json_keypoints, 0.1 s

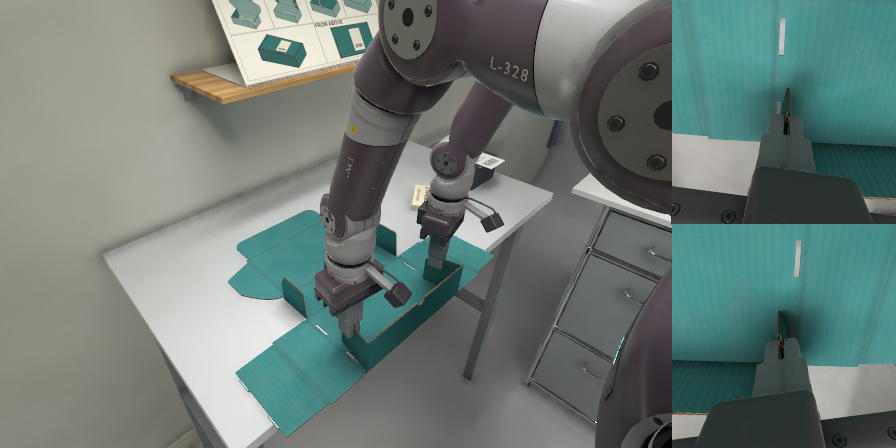R 462 -113 967, 0 0 -100, 23 -97 0, 3. L 462 125 966, 0 0 -100, -12 -99 0, 3. Base. Camera 160 417 1466, 61 -54 -58, -67 -74 -2
{"right": {"points": [461.7, -113.2, 1087.2, 459.0, -102.1, 967.2, 464.3, -124.4, 967.2]}, "left": {"points": [461.6, 124.8, 1086.3, 460.4, 113.3, 966.3, 463.2, 136.2, 966.3]}, "base": [0.0, 0.0, 0.000]}

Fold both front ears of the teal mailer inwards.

{"right": {"points": [457.3, -99.6, 1087.3, 451.3, -87.9, 967.4, 463.0, -109.4, 967.2]}, "left": {"points": [459.2, 110.2, 1086.4, 455.0, 98.5, 966.4, 463.6, 121.6, 966.4]}, "base": [-0.1, -0.1, 0.000]}
